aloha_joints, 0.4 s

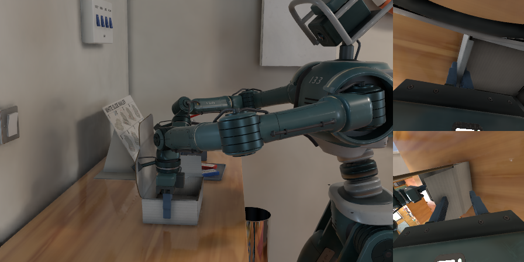R joints 68 48 -72 90 -74 67 -146, 506 -146 109, 2 62 -78, -2 -78 -62, 52. L joints 82 26 -98 82 -96 77 -125, 512 110 34, 1 -1 -100, -3 -100 1, 9. Torso joints 434. Base. Camera 387 1219 480, 4 -98 -19, -100 -5 1
[1.430, 0.452, -1.704, 1.429, -1.675, 1.348, -2.179, 0.08, 1.183, 0.846, -1.255, 1.565, -1.284, 1.168, -2.546, 0.47, 0.434, 0.000, 0.000, 0.000]

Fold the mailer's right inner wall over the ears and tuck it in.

[1.429, 0.450, -1.703, 1.425, -1.671, 1.350, -2.175, 0.00, 1.151, 0.766, -1.282, 1.544, -1.342, 1.106, -2.509, 0.47, 0.434, 0.000, 0.000, 0.000]
